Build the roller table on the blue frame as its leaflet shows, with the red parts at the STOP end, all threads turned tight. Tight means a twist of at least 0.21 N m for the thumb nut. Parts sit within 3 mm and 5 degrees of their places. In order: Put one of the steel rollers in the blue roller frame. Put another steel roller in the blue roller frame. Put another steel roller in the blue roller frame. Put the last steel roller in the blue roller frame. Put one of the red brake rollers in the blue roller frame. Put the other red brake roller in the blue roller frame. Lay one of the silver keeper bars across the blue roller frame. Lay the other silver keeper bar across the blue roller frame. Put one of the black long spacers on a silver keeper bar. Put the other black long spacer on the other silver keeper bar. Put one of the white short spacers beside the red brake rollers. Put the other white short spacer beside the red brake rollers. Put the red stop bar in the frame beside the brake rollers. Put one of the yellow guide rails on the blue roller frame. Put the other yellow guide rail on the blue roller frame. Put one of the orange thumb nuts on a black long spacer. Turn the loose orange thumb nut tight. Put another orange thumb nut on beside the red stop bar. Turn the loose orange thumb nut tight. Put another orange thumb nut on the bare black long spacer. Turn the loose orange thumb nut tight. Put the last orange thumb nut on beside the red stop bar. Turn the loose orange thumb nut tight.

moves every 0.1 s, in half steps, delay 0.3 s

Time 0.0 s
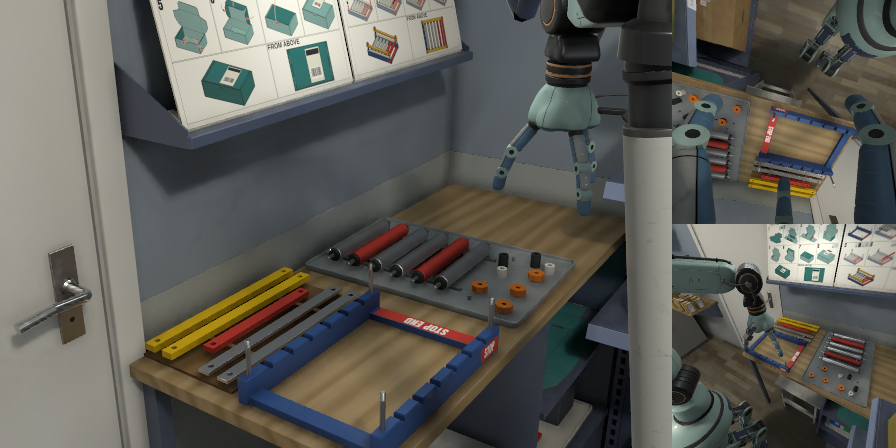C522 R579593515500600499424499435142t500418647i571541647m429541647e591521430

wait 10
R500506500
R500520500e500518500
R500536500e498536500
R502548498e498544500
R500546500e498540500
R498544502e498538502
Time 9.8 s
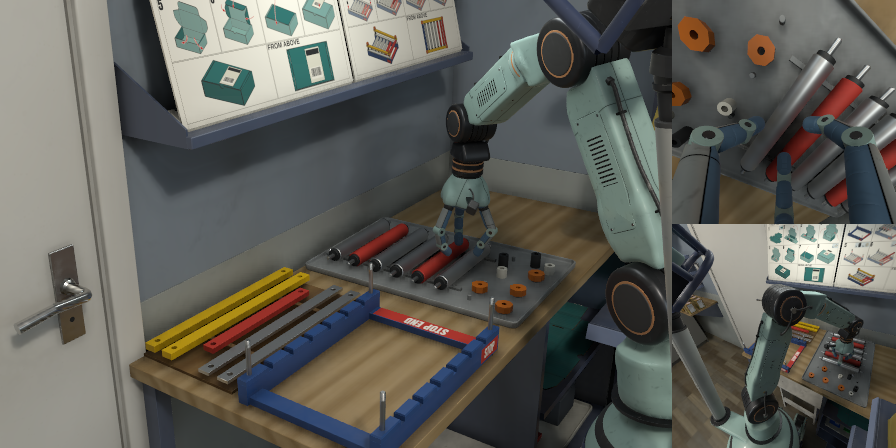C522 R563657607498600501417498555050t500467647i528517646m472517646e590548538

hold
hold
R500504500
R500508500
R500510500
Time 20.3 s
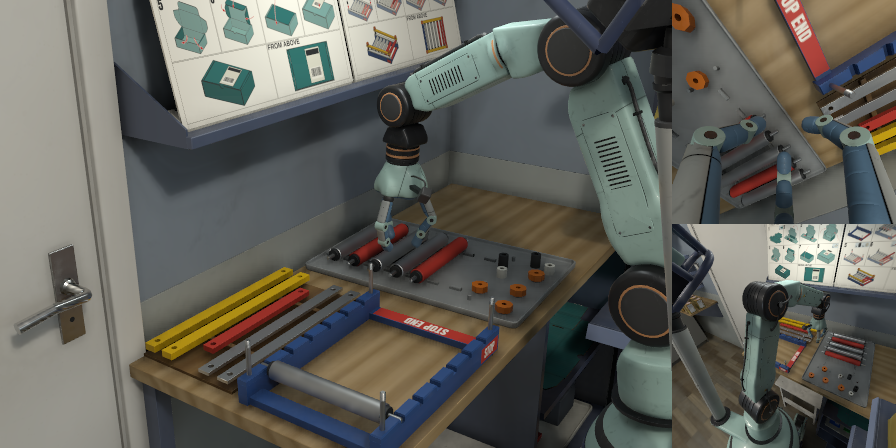C522 R531643588498600500402498522048t500468647i527516647m472516646e586546529

R534544598502534500500
R525538579502528500500
R518532561502522500500
R512524541502516500500
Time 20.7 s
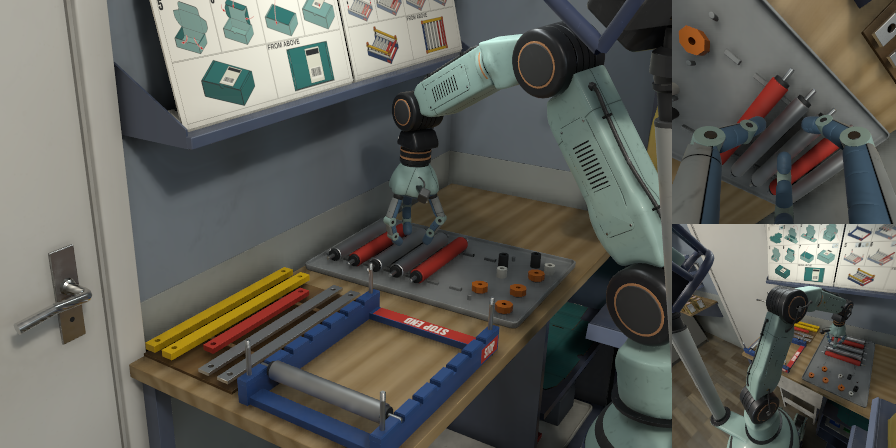C522 R539652612498600501412498547048t500468647i527516647m472516646e582553543

R509514523500508500500
R505506510500504500500
hold
hold
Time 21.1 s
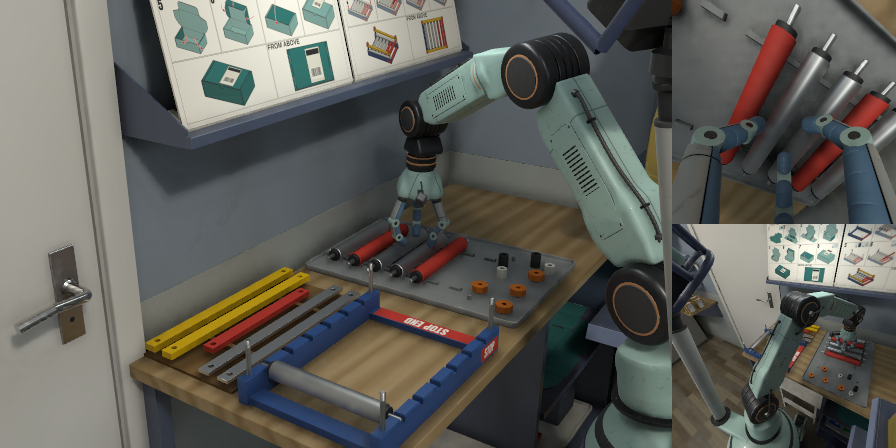C522 R542657621498600501418498557048t500468647i527516647m472516646e581558551

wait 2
R498502500
R498508500
R498512500
R498512500
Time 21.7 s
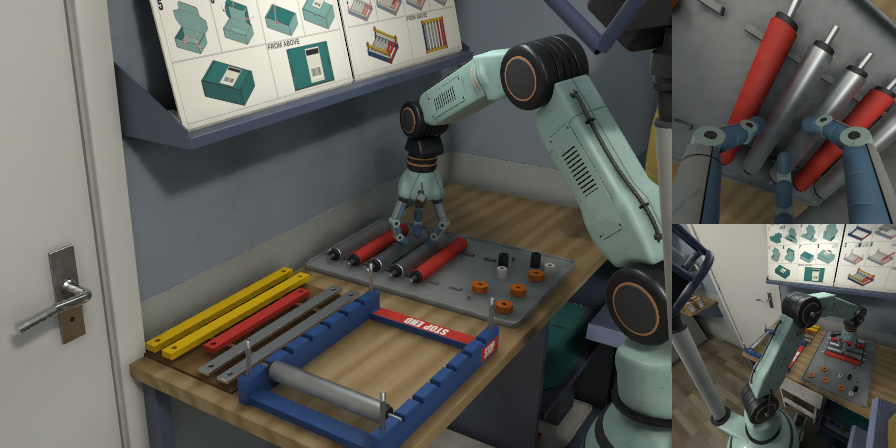C522 R543657622498600501419498558048t500468647i527516647m472516646e581558551

R498510500498500498500
R500510500
R500512500
R500512500
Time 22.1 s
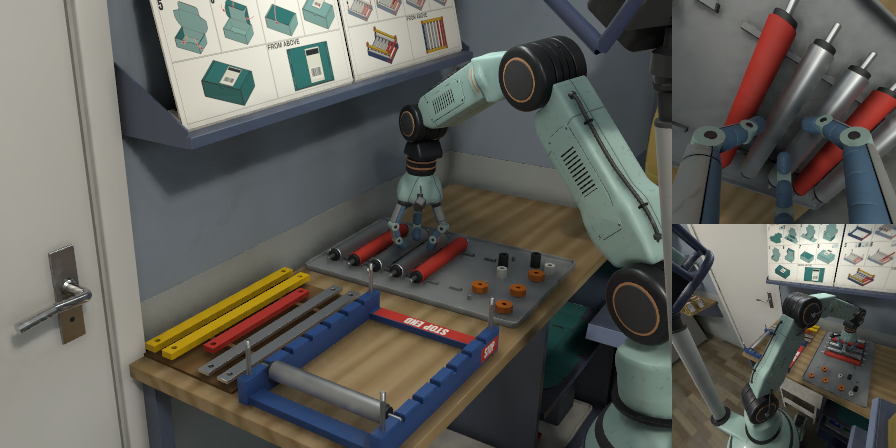C522 R542659622498600501419498558048t500468647i527516647m472516646e580560552

R500512500
R500512500500500498500
R500510500
R500510500
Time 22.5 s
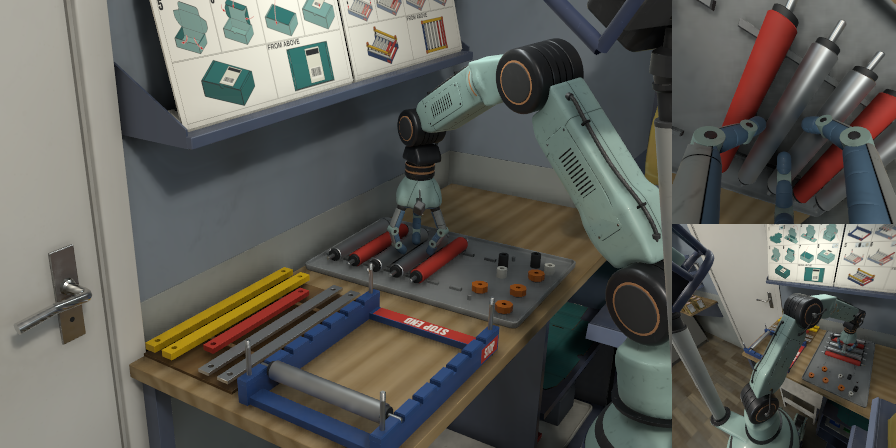C522 R542662622499600500419499558048t500468647i527516647m472516646e580561553

R500512500
hold
hold
R500502500t500504500i497499500m503498500
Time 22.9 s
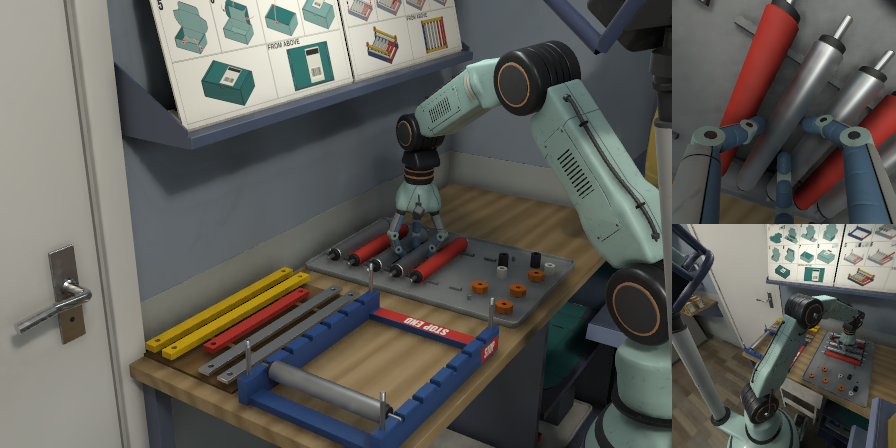C522 R542664622500600500419500558047t500468647i527515647m472516646e579561554

Rt500505500i496498500m504498500
Rt500505500i496498500m504498500
Rt500499500i496498500m504498500
Ri501500500m504497500
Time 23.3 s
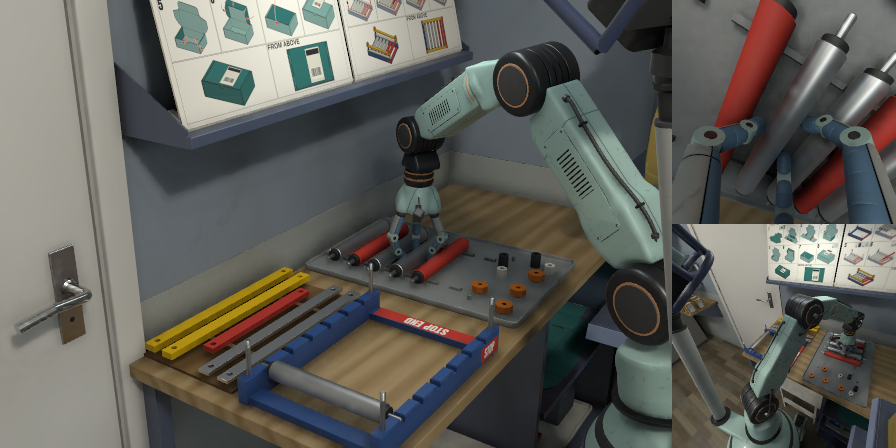C522 R542665622500600500419500558047t500469647i527515646m473516646e579562554

Ri501500500m504497500
Rt500506499i496497499m503497499
Rt500511497i491494496m507495496
Rt500514496i486492495m510493495
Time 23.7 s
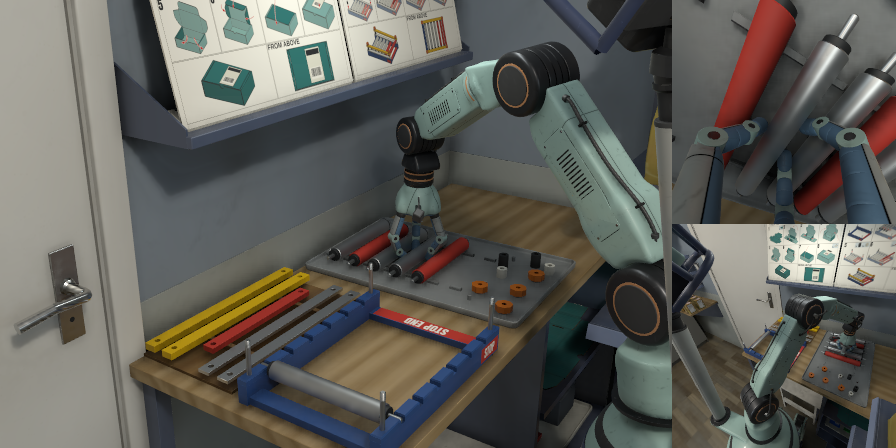C522 R542665622500600500419500558041t500470647i523514647m477514647e579562554

Rt500512496i489493495
Rt500513496i493493497
Ri497492498m505492497
Rt500512496i498492498m504492497
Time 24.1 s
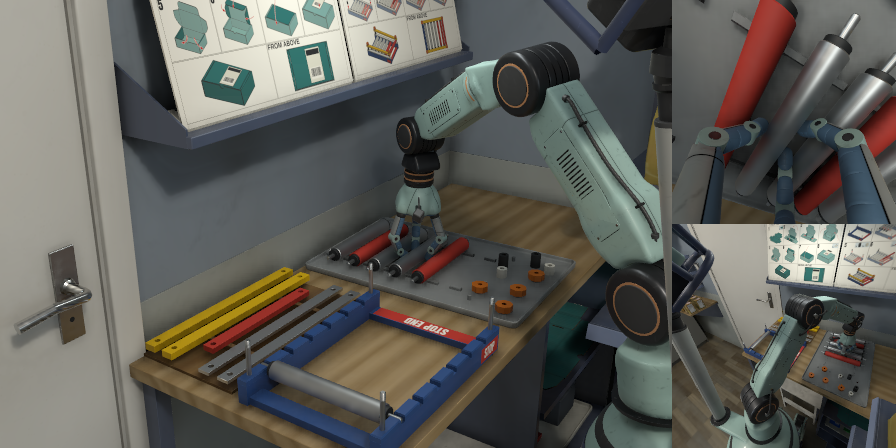C522 R542665622500600500419500558032t500472647i517513645m482513645e579562554

R500498500
R500490500i498491498m503491498
R500478500
R498464496500496500500
R497454490500492500500
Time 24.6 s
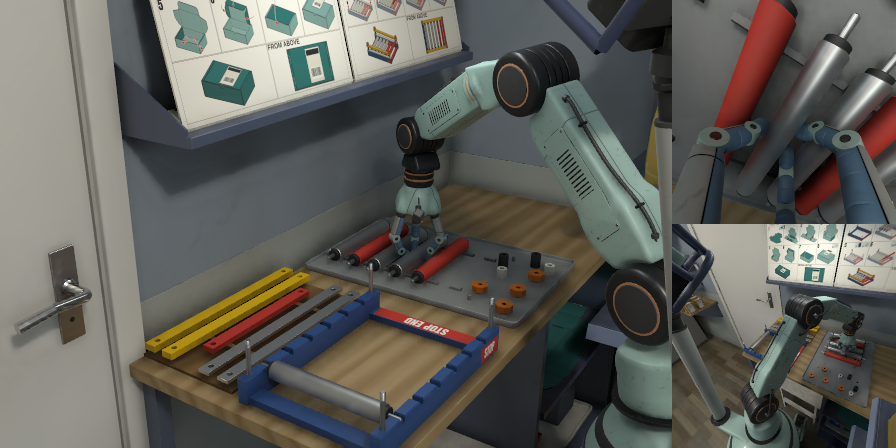C522 R542665622500600500419500558030t500472647i516513645m484513645e579561554

R492454472500486500500t500513495i499492498m502491497
R485464451500476500500
R478468425502468500500
R470466404502464500500m501491498
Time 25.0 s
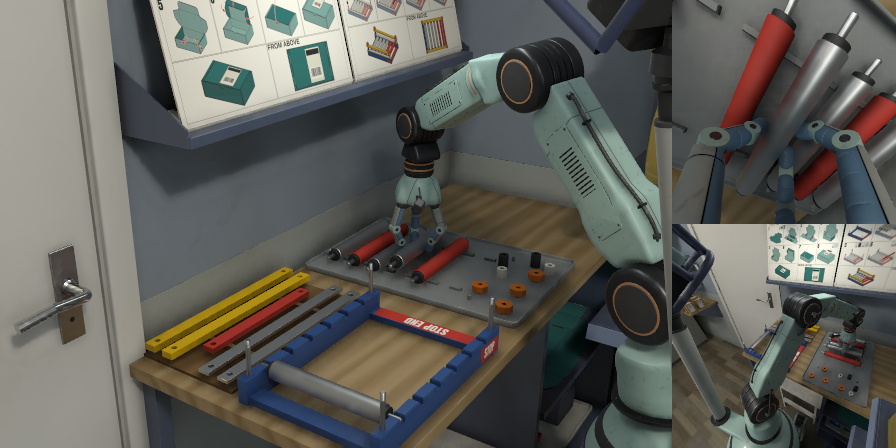C522 R542657620500600500416500555030t500472647i517512645m484513645e581558549

R468464392502464500500
R467462386502462500500i500492498m500491498
R467462386502462498500
R465462388504462498500
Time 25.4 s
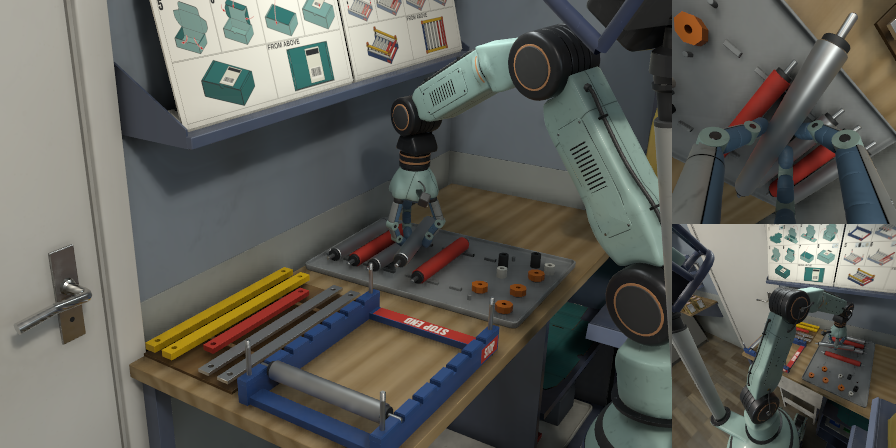C522 R536650602499600502406499533030t500472647i517512645m483512645e584549535

R465464388502462498500i501491499
R465466384502462498500
R465474382500462498500
R463482382500460498500
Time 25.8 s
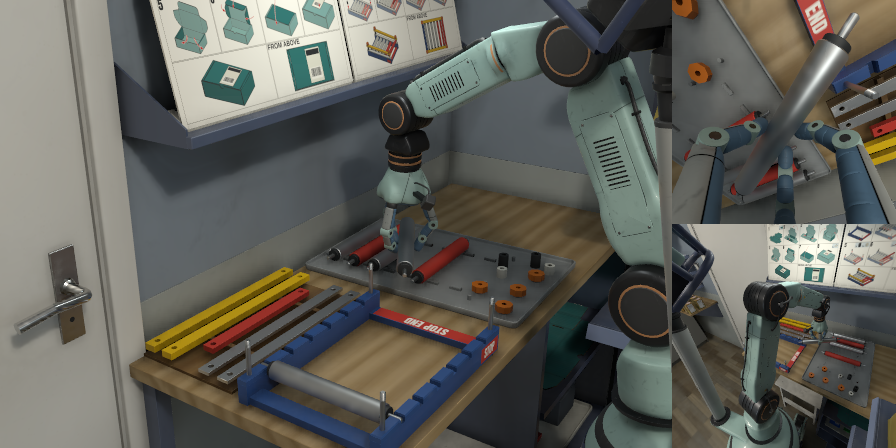C522 R529642578499600505400499505031t500471647i517512645m483512645e590542521

R461494382498458498500
R461506382498458498500
R461516384496460498500
R459526384496462498500
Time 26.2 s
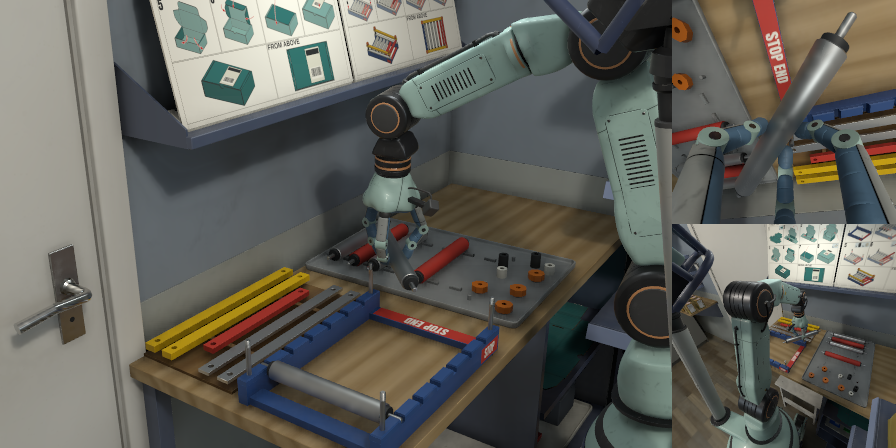C522 R523637555499600506402501479031t500471647i517511645m483512645e594540515

R459534386496462498500
R461540388494462498500
R464542396494464498500
R466542406494466498500
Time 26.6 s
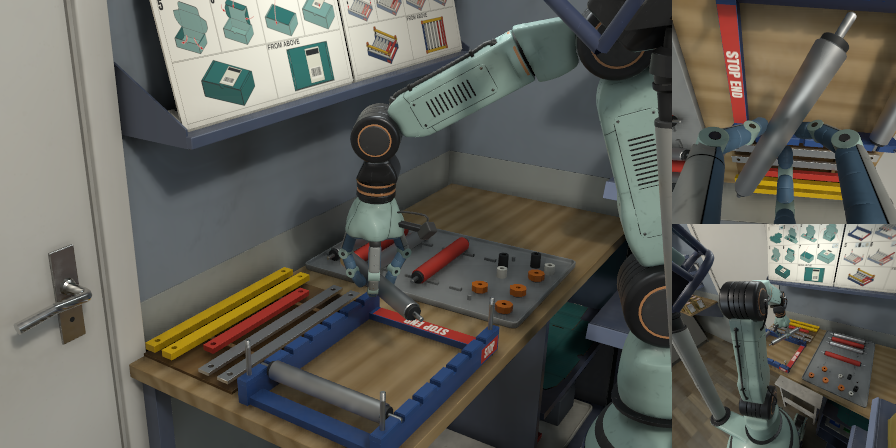C522 R514641527499600505415502447031t500471647i517511645m483512645e591541512

R471538424494470498500
R479530441496476498500
R486520459496484500500
R490512475498490500500
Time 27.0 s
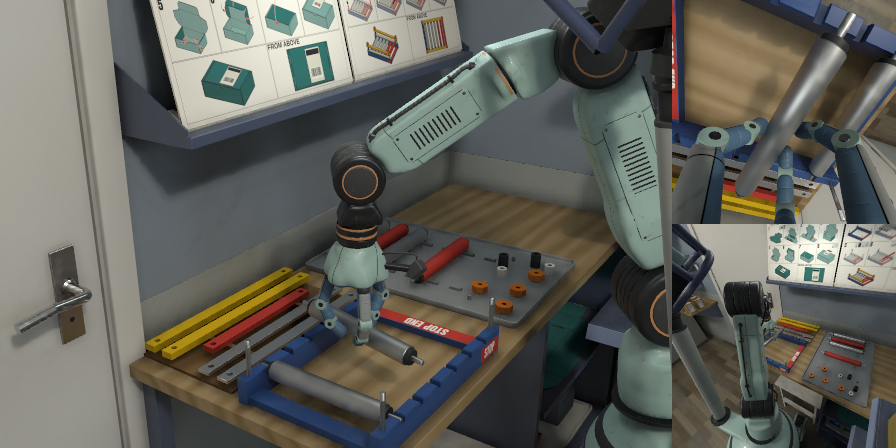C522 R507650505500600502432501427031t500471647i517511645m483512645e581544509

R495506488
R498502496498498500500
R500498500
hold
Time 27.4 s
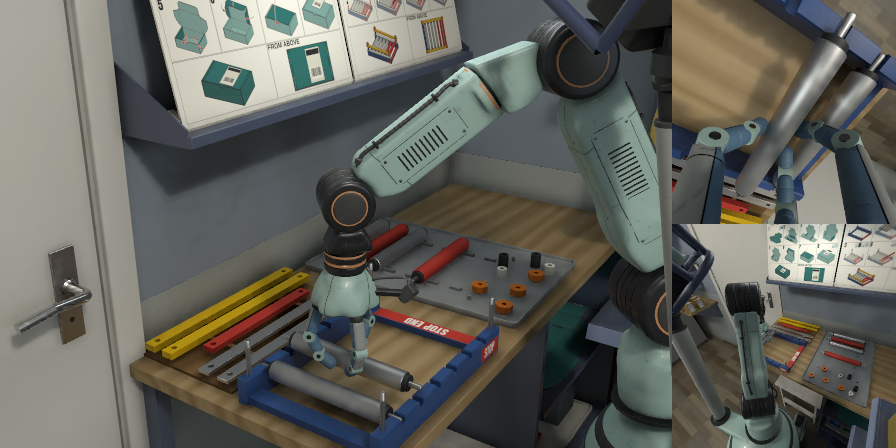C522 R504655497501600500441501420031t500471647i517511645m483512645e577546508

hold
hold
R500506500500502498500
R500512500
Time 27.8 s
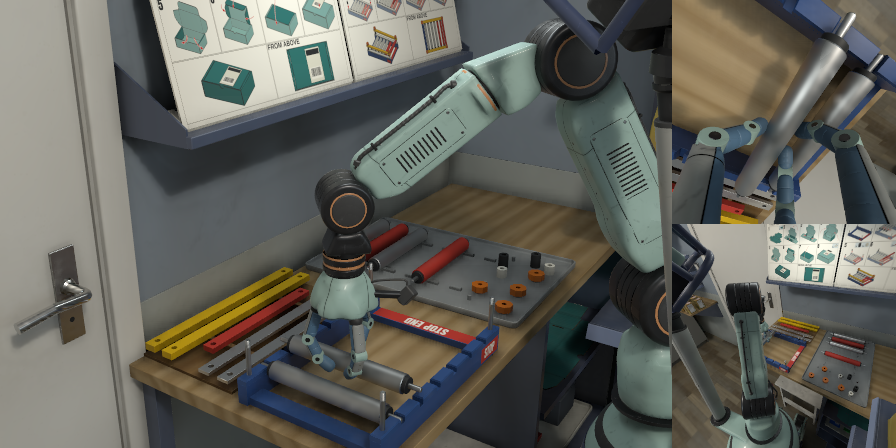C522 R504655497500600499441500419031t500471647i517511645m483512645e577546508

R500516500
R502518500
R502516500
R500514500t500511496i499496499m501496499
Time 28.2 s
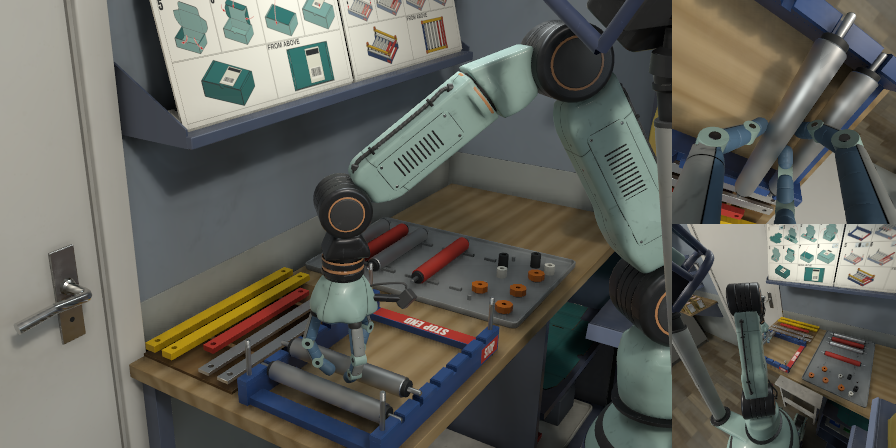C522 R504657497501600499440500420031t500471647i517511645m483512645e576546508

Rt500504499i500498500m500498500
Rt500499500i501500500m499501500
Rt500496500i503501500m497501500
Rt500496500i504501500m496501500
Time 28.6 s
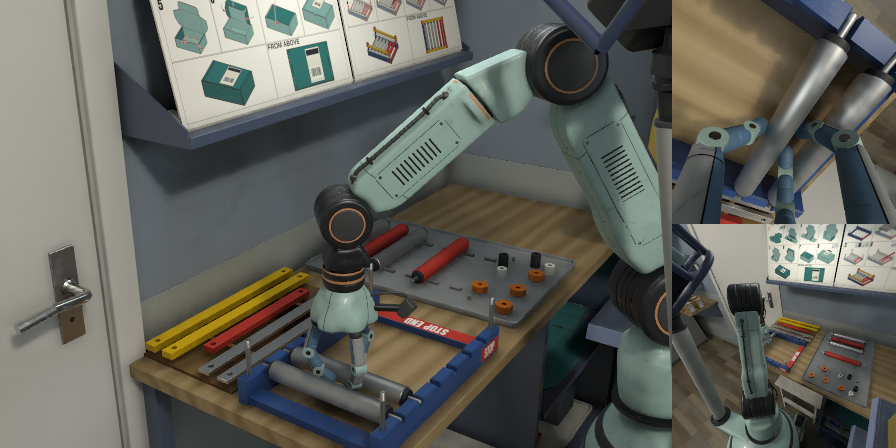C522 R504660497501600499440500420031t500471647i517512645m483513645e574547508

hold
Rt500500499
Rt500501500
hold
hold
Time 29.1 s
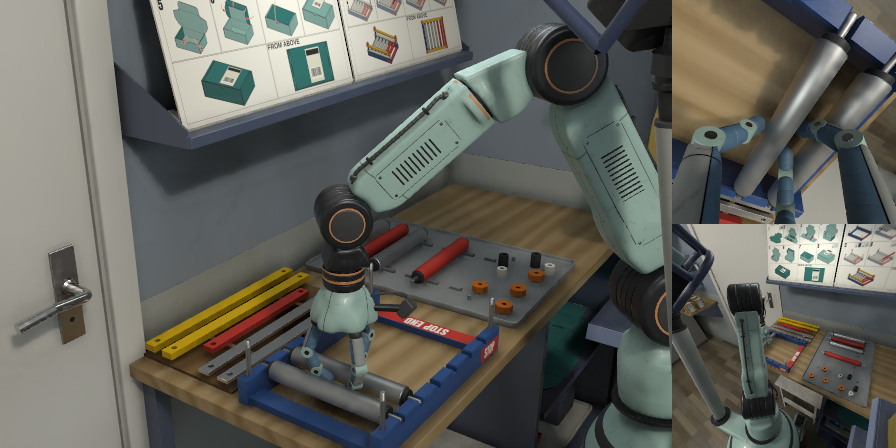C522 R504660497501600499440500420039t500467647i520513645m480514645e574547508

R500492500t500499500i506503501m495502501
R500480502498502500500m494502501
R502464508500508500500i506502501m494502501
R507452522502518500500t500501500
R521454553502532502500t500501499
R537466584502542504500
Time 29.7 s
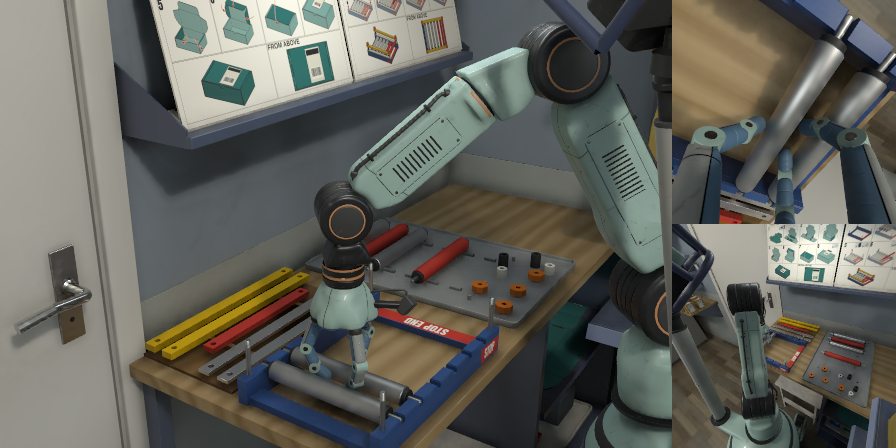C522 R504657497501600499439500421045t500467647i525516646m475515646e576546508

R544482610502544502500
R543496620502544502500m499500501
R533506626502542502500
R526508631504542500500
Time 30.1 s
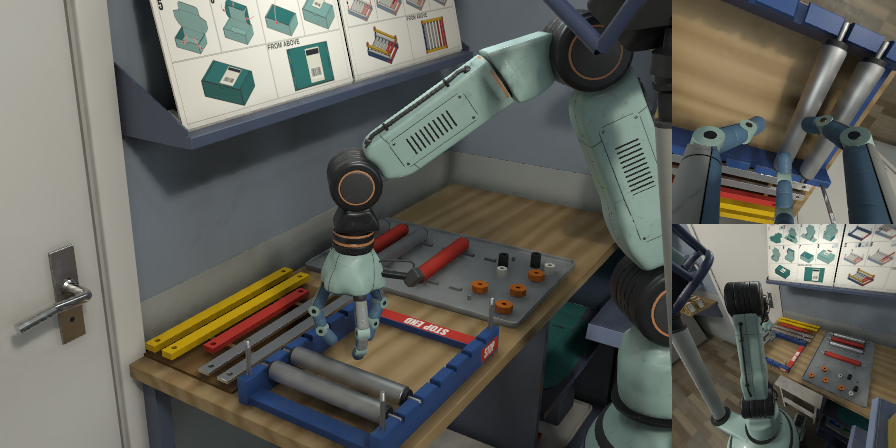C522 R510648511499600500421499439047t500468646i527516646m473516646e587542512

R512510632504540500500
R500508634504540502500
R492508635504540504500
R490508635504540504500
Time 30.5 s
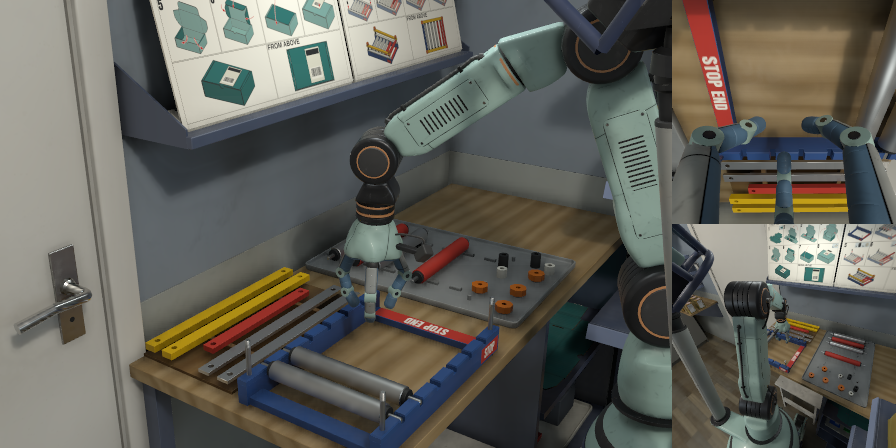C522 R516649539498600501406499466048t500468646i527516646m472516647e588542516

R492510633504538506500
R496512632504540508500
R510512632503540510500
R526514629503538512500
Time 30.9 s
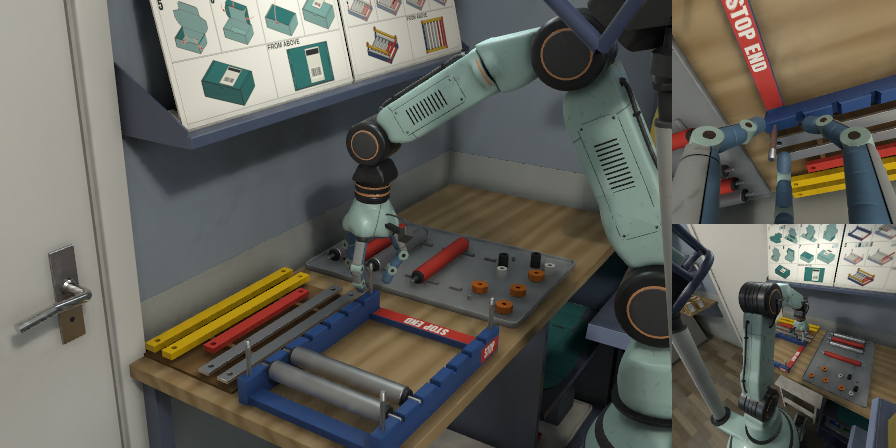C522 R515650564497600503400497492048t500468646i527516646m472516647e582546523

R542514628503538512500
R551512621501536510500
R553510613498534506500
R550510605496532502500
